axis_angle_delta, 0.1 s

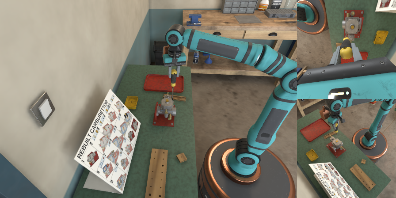R 576 31 294, 0 -1 -100, 86 51 -1, 31. Camera 337 846 871, 33 -67 -66, -91 -41 -4

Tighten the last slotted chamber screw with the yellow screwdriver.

position: 0.0 0.0 2.3; rotation: 0.00 0.00 1.00 27.1; gripper: 2.2
